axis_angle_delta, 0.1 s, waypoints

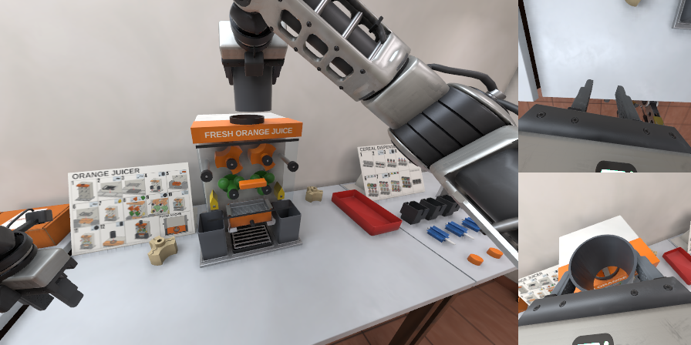R 584 -35 567, 88 -3 -46, -3 -100 2, 86. L 353 340 192, 15 0 -99, 0 -100 0, 42. Base. Camera 132 -8 538, 90 -8 -42, -9 -100 0

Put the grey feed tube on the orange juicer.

right position: 4.1 0.6 0.0; rotation: 0.31 -0.27 -0.91 0.4; gripper: 8.3
left position: 0.0 0.0 0.0
base: 0.0 0.0 0.0
